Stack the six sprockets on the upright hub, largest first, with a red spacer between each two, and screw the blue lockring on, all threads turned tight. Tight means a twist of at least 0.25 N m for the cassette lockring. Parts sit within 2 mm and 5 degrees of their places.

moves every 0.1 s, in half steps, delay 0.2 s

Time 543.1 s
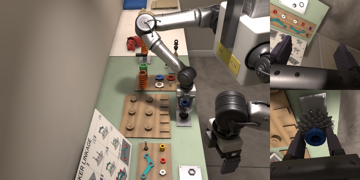C540 R553732493500600500600500497048e505641541 L552655356500600500519500402094e631623344

hold
hold
hold
hold
hold
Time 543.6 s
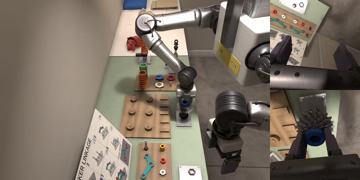C540 R553732493500600500600500497041e505641541 L552655356500600500519500402094e631623344

R498500501500508500500
R498500501500546500500
R498500501500588500500
R498500501500610500500
R498500501500614500500
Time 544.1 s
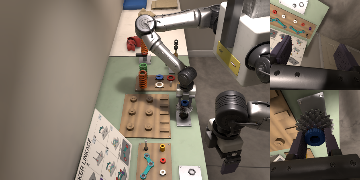C540 R553732493500600500590500457041e504645545 L552655356500600500519500402094e631623344

R498500501500612500500
R498500501500614500500
R498500501500614500500e513552530
R498500499500614500500
R498500499500614500500
